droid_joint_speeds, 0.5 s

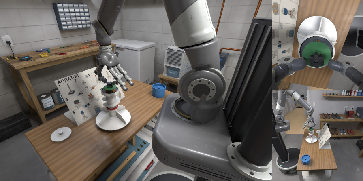R joints -3 17 -27 118 -5 55 143, 483 -166 269, 0 0 -100, -99 13 0, 42, tips 0 -34 158, 30 123 159, 0 31 160, -30 120 161. Torso joints 795. Base. Camera 104 422 605, 31 -81 -49, -94 -35 -1

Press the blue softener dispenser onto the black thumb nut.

[0.17, -0.06, -0.09, -0.04, -0.06, 0.13, -0.28, 0.27, 0.000, -0.073, 0.037, 0.000, 0.005, -0.004, 0.000, 0.071, 0.037, 0.000, 0.002, -0.001, 0.000, 0.000, 0.000, 0.000]
